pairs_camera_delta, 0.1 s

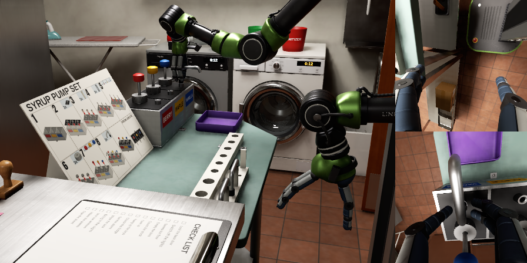R -63 -216 1648, 2 93 37, -29 36 -89, 33, tips 0 -24 145, 12 26 147, -12 25 146. L 259 178 939, -24 89 39, 94 32 -16, 126, tips 0 75 145, 12 -74 147, -12 -74 147. Base. Camera 1340, -1 -94 -34

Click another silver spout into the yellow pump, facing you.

R: position x=-1 y=-48 z=-22 rotation rx=-0.1 ry=-0.9 rz=-0.4 grip=-2 thumb thumb_x=+0 thumb_y=+1 thumb_z=+0 index index_x=+0 index_y=-3 index_z=+0 middle middle_x=+0 middle_y=-1 middle_z=+0 | L: position x=+0 y=+0 z=+0 rotation rx=+0.1 ry=+0.0 rz=+0.0 index index_x=+0 index_y=+0 index_z=+0 middle middle_x=+0 middle_y=+0 middle_z=+0 | base forward=+0 left=+0 turn_left=+0.0
